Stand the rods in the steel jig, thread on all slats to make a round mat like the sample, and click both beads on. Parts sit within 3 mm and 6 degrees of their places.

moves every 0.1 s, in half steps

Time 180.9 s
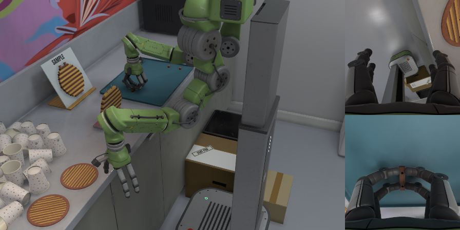C533 R448726661500600500591500460006t519488630i518511630m482511631r482488631e522672642 L449718486500600500441500580126t518574647i518426647m482426647r482574647e507679531

R499444489t500506497m500489494r500511494
R491426463t500506496i500490493m500488493r500512493
R484420436
R478420418t500507496i500488493m500487492r500514492
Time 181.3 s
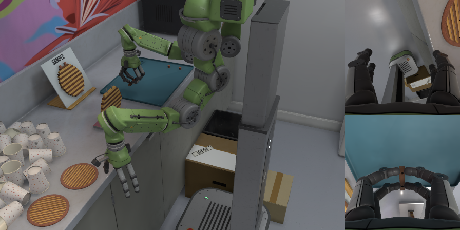C533 R445711652500600501591500460006t519488630i518511630m482511631r482488631e520667640 L449718486500600500441500580126t518574647i518426647m482426647r482574647e507679531

R476422413
R476424411t500508495i500487491m500485491r500515491
R476424413t500509494i500486490m500485490r500516490
R476424413
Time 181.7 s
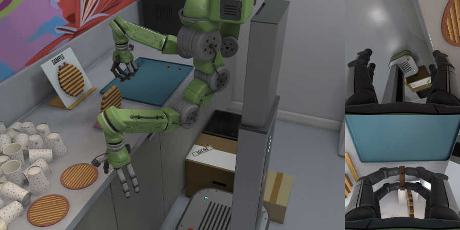C533 R439696633500600501591500460006t519488630i518511630m482511631r482488631e514657633 L449718486500600500441500580126t518574647i518426647m482426647r482574647e507679531

R477424413t500510494i500484490m500483489r500517489
R478426411i500483489r500518489
R476432413m500482488r500519488
R477456423
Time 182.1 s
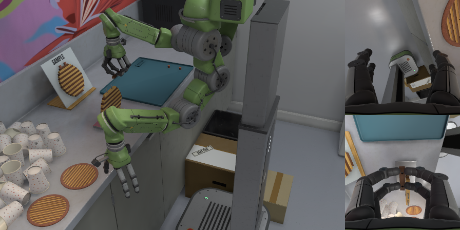C533 R434682615500600501591500460006t519488630i518511630m482511631r482488631e507646626 L449718486500600500441500580126t518574647i518426647m482426647r482574647e507679531

R481480439
R490496466
hold
R504498501
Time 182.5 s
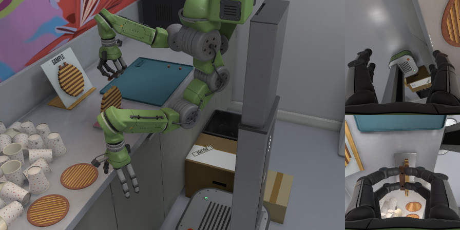C533 R431681609501600501591500460006t519488630i518511630m482511631r482488631e503643622 L449718486500600500441500580126t518574647i518426647m482426647r482574647e507679531

hold
R503498497
R497500472
R493500448e486486474
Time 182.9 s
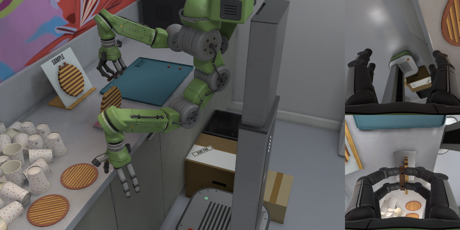C533 R431681605500600500592500460006t519488630i518511630m482511631r482488631e502643621 L449718486500600500441500580126t518574647i518426647m482426647r482574647e507679531

R493498442e489476472 Le500500500
R495498449e492478477 Le498502499
R499502465e493490481
R500502477e495496488
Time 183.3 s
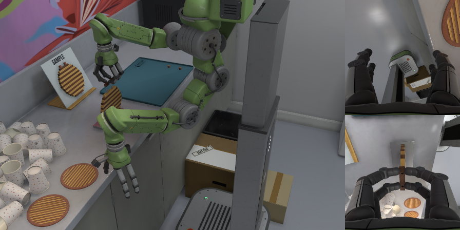C533 R429681595501600501591500460006t519488630i518511630m482511631r482488631e500639616 L449718486500600500441500580126t518574647i518426647m482426647r482574647e507680531

R501506488e494502492
R502508494e495506495
R502510499e497508497
R502510501e498510499
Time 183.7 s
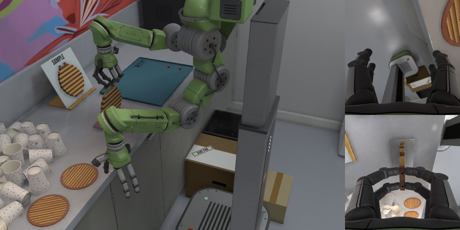C533 R429683594500600501591500460006t519488630i518511630m482511631r482488631e500640615 L449718486500600500441500580126t518574647i518426647m482426647r482574647e507680531

R504512501e500508500
R504510501
R504506501
hold
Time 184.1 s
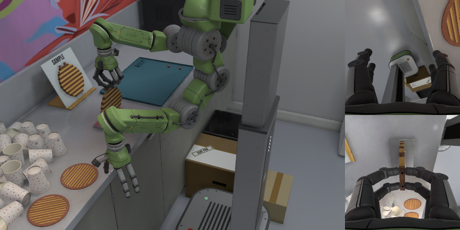C533 R429685594500600500592500460006t519488630i518511630m482511631r482488631e500642615 L449718486500600500441500580126t518574647i518426647m482426647r482574647e507680531

hold
hold
R504504501
R504512501
R502516501
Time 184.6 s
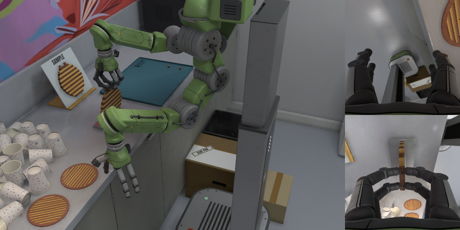C533 R429687594500600501591500460006t519488630i518511630m482511631r482488631e501643615 L449718486500600500441500580126t518574647i518426647m482426647r482574647e507680531

R502512501t500508496i500487492m500486492r500515491
R502506501t500503499i500495498m500495498r500505498
Rt500499500i500501500m500501500r500499500
Rt500498500
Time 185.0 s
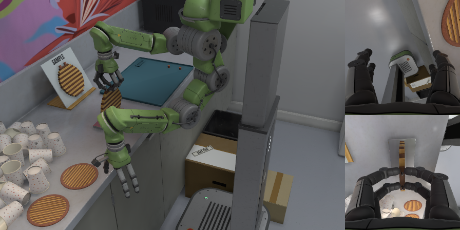C533 R428688594500600500591500460007t519488631i518511630m482511631r482488631e500644615 L449718486500600500441500580126t518574647i518426647m482426647r482574647e507680531

Rt500497500i500503500m500503500r500498500
Rt500496500i500505500m500505500r500496500
Rt500496500i500505500m500505500r500496500
Rm500504500
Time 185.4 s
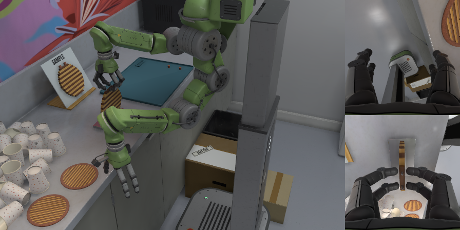C533 R428688594500600500592500460016t519484631i518516630m482515631r482484631e500644615 L449718486500600500441500580126t518574647i518426647m482426647r482574647e507680531

hold
hold
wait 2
R514494526t500499500i500501500m500501500r500499500
R525488552
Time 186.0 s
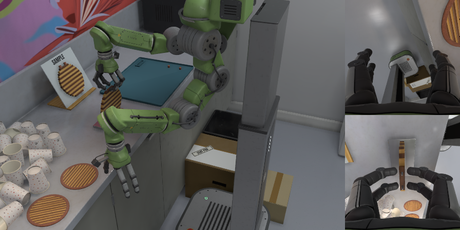C533 R429688595500600501592500460018t519483631i518517630m482517631r482483631e501644616 L449718486500600500441500580126t518574647i518426647m482426647r482574647e507680531

R536484574
R541484586
R546496593
R547510595
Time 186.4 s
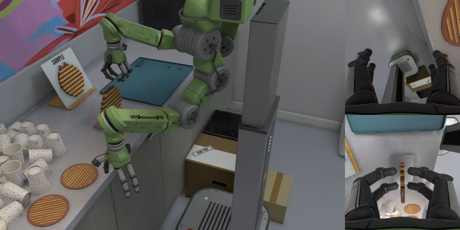C533 R437686612499600500591500460019t519482630i518518631m482518631r482483631e510646624 L449718486500600500441500580126t518574647i518426647m482426647r482574647e507680531

R550522600
R552528601
R551532603
R551534603e543534534
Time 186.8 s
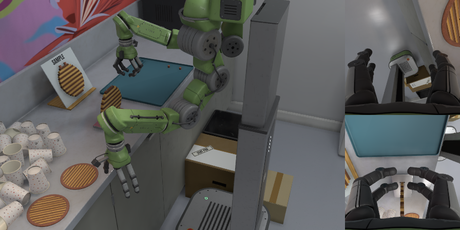C533 R446691632500600500591500460019t519482630i518518631m482518631r482483631e521651632 L449718486500600500441500580126t518574647i518426647m482426647r482574647e507680531

R553534603
R553534603
R551532603
R552534601
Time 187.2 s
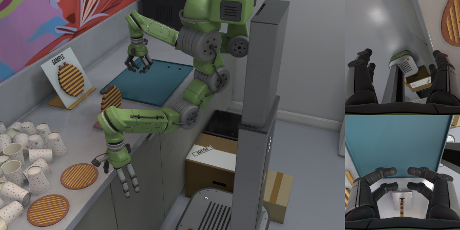C533 R457698653500600500592500460019t519482630i518518631m482518631r482483631e530657638 L449718486500600500441500580126t518574647i518426647m482426647r482574647e507680531

R552532601
R552532601
R552532601
R551532603
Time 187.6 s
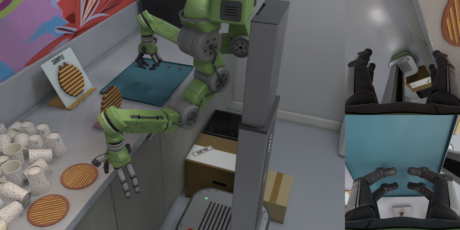C533 R467705674500600500592500460019t519482630i518518631m482518631r482483631e536660643 L449718486500600500441500580126t518574647i518426647m482426647r482574647e507680531

R552534601
R552534601
R550532600
R550532600
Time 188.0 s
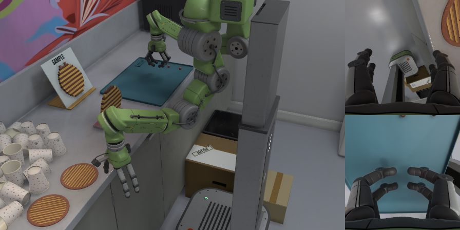C533 R477712694500600500592500460019t519482631i518518631m482518631r482483631e538663649 L449718486500600500441500580126t518574647i518426647m482426647r482574647e507680531

R549534596
R546538591
R539540572
R528536551
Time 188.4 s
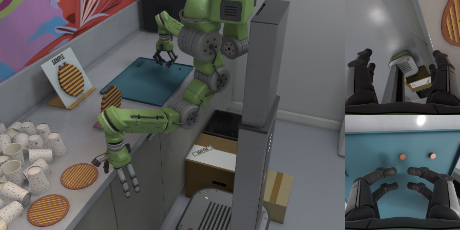C533 R487720713500600499591500460019t519482631i518518631m482518631r482483631e538665656 L449718486500600500441500580126t518574647i518426647m482426647r482574647e507680531

R514524524
hold
hold
hold
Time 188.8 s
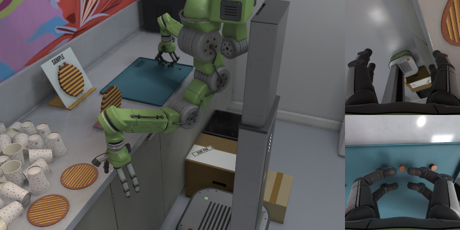C533 R488723716500600500591500460019t519482631i518518631m482518631r482483631e538666658 L449718486500600500441500580126t518574647i518426647m482426647r482574647e507680531

hold
hold
R500498500
hold
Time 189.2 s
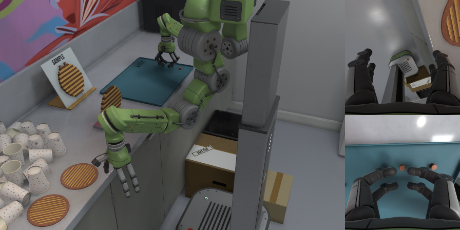C533 R488723716500600500591500460019t519482631i518518631m482518631r482483631e538666658 L449718486500600500441500580126t518574647i518426647m482426647r482574647e507680531

hold
hold
R502508499
R502516499
R502522499
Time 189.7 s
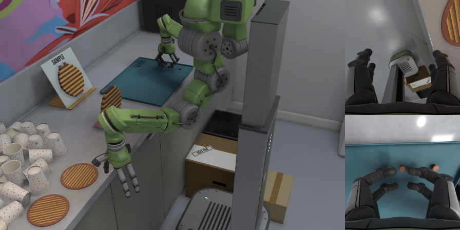C533 R488725716500600500592500460019t519482631i518518631m482518631r482483631e538667658 L449718486500600500441500580126t518574647i518426647m482426647r482574647e507680531

R501518498
R502510499
R502504499
hold
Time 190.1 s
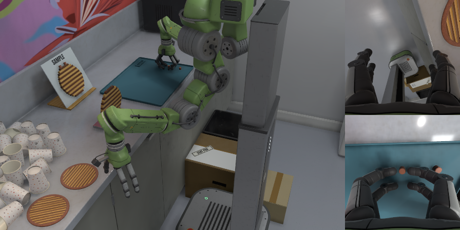C533 R488728716500600500591500460019t519482631i518518631m482518631r482483631e539668657 L449718486500600500441500580126t518574647i518426647m482426647r482574647e507680531

Rt500503500i500497500m500497500r500503500
Rt500506500i500495500m500495500r500505500
Rm500495500r500505500
Ri500495500m500494500r500505500
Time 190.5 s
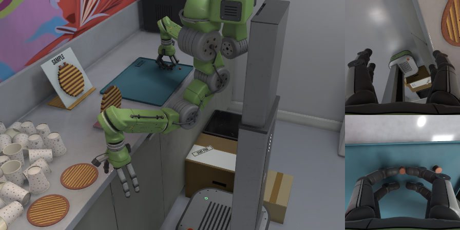C533 R488727716500600500591500460011t519487631i518514631m482513631r482487631e539668657 L449718486500600500441500580126t518574647i518426647m482426647r482574647e507680531

Rt500498500i500499500m500494500r500505500
Rm500494500r500505500
Ri500501500m500494500r500506500
Rm500495500r500506500
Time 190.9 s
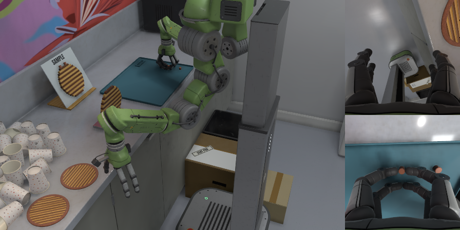C533 R488727716500600500591500460013t519485631i518513631m482507631r482492631e539668657 L449718486500600500441500580126t518574647i518426647m482426647r482574647e507680531

Rt500504499i500495498m500496498r500504498
Rt500507497i500490495m500492494r500507494
Rt500506500i500495500m500498499r500503499
Rt500502499i500498499m500496498r500504498
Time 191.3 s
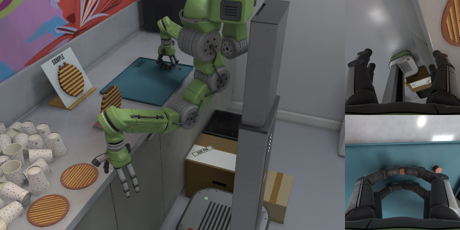C533 R488727716500600500591500460008t519488631i518512631m482506631r482494631e539668657 L449718486500600500441500580126t518574647i518426647m482426647r482574647e507680531

Rt500504498i500494496m500492496r500508496
Rt500507495i500488492m500487492r500513492
Ri500489493
Ri500489494m500487492
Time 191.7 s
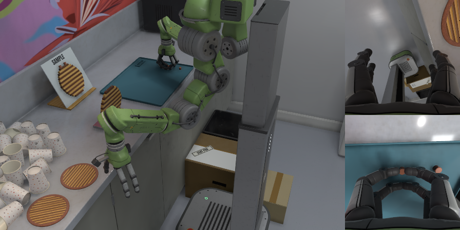C533 R488727716500600500591500460007t519488630i518512630m482506631r482494631e539668657 L449718486500600500441500580126t518574647i518426647m482426647r482574647e507680531

hold
hold
hold
hold
R501494498
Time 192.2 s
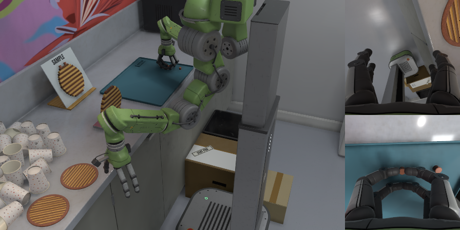C533 R488727716500600500591500460007t519488630i518512630m482505631r482494631e539668657 L449718486500600500441500580126t518574647i518426647m482426647r482574647e507680531

R499472496
R493448486
R478442457
R462448426
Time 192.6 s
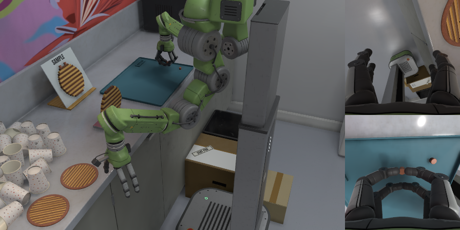C533 R486719712500600501591500460007t519488630i518512630m482505631r482494631e538665656 L449718486500600500441500580126t518574647i518426647m482426647r482574647e507680531

R450456406
R448460401
R448462401
R449464404
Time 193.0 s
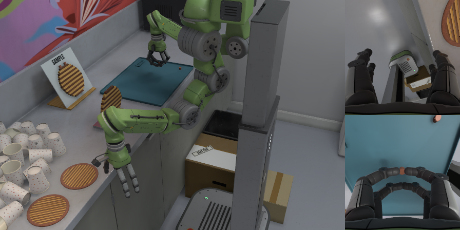C533 R475711692500600501592500460007t519488630i518512630m482505631r482494631e537663648 L449718486500600500441500580126t518574647i518426647m482426647r482574647e507680531

R449462404
R449462404
R449462404
R448462401e466490481 Le500498500
